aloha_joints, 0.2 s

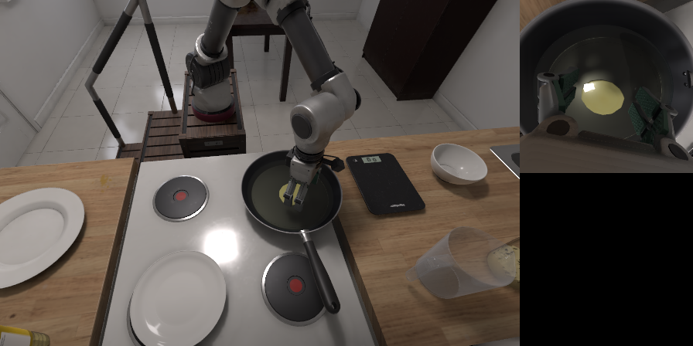R joints 59 29 98 1 51 158, 499 -612 51, 4 -3 -100, -62 -79 0, 92. Camera 318 -975 609, 11 62 -78, 99 -14 3
[1.037, 0.502, 1.704, 0.022, 0.886, 2.758, 0.82]

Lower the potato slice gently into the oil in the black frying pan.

[1.040, 0.470, 1.700, 0.029, 0.905, 2.751, 0.98]
